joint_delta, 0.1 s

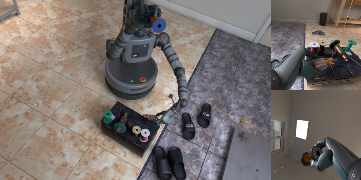R joints 118 15 -30 55 28 -19 -16, 523 -142 1051, 93 -6 36, -30 45 84, 27, tips 15 24 123, 24 70 125, 7 63 125, -10 43 55, -22 42 50. L joints 62 19 -58 46 107 -61 -19, 544 6 247, -37 -54 -76, -80 60 -4, 34, tips 16 -21 125, 24 -71 126, 6 -68 126, -10 -43 56, -22 -42 51. Torso joints 84. Camera 1254 -508 1595, -57 26 -78, 29 95 11

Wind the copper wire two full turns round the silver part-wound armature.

R495501503506496499502485t502526492i498485496m499489496r500500500l500500500 L500496501493500500495485t502463488i498520494m499517493r500501500l501501501
